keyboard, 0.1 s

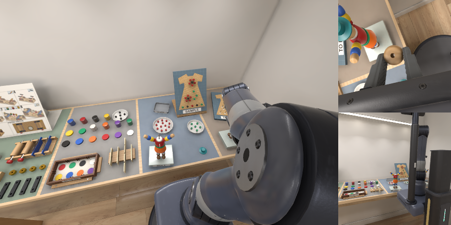R 311 465 323, 46 88 5, 9 1 -100, 29. Base. Camera 700, 0 74 67, 100 0 0

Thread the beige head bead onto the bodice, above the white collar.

> a28 r3 s4 x7
